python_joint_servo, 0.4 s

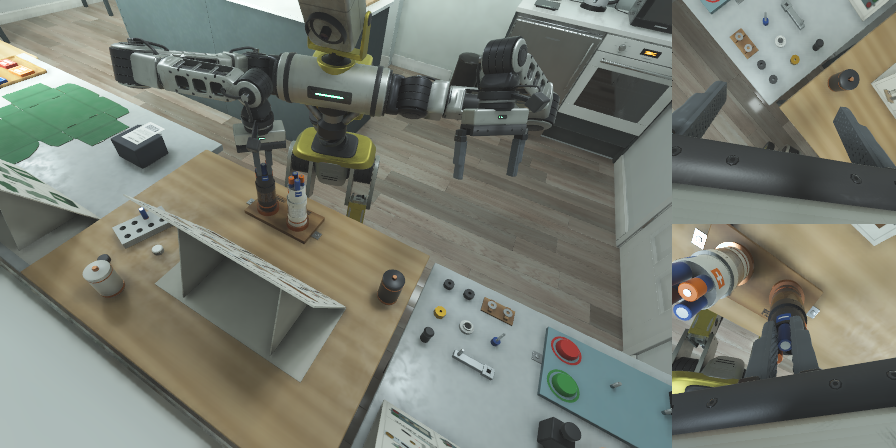R joints 109 42 -90 128 110 -91 -121, 309 -120 175, 0 0 -100, 45 -89 0, 14. L joints 134 85 -89 127 -85 110 -121, 337 373 304, 45 16 -88, 34 -94 0, 110. Torso joints 379. Base. Camera 901 140 704, -65 -7 -75, -19 98 7
right.servo_j([1.911, 0.731, -1.573, 2.232, 1.911, -1.593, -2.107])
right.gripper.move(0.014)
left.servo_j([2.346, 1.481, -1.559, 2.214, -1.484, 1.913, -2.107])
left.gripper.move(0.110)
torso.move(0.379)
base.move(0.000, 0.000, 0.000)

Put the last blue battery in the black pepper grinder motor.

right.servo_j([1.914, 0.733, -1.570, 2.229, 1.917, -1.597, -2.109])
right.gripper.move(0.028)
